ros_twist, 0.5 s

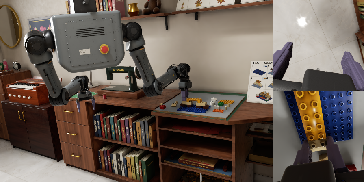R 171 -641 836, 0 0 -100, -59 81 0, 30. L 463 -11 809, 0 0 -100, 0 -100 0, 94. Base. Camera -1371 257 1367, 91 -33 -25, -36 -93 -9

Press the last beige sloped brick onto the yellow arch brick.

right_twist: {linear: {x: 0.000, y: 0.000, z: 0.004}, angular: {x: 0.00, y: 0.00, z: 0.00}}
right_gripper: {position: 0.045}
left_twist: {linear: {x: 0.000, y: 0.000, z: 0.000}, angular: {x: 0.00, y: 0.00, z: 0.00}}
left_gripper: {position: 0.094}
cmd_vel: {linear: {x: 0.000, y: 0.000}, angular: {z: 0.000}}
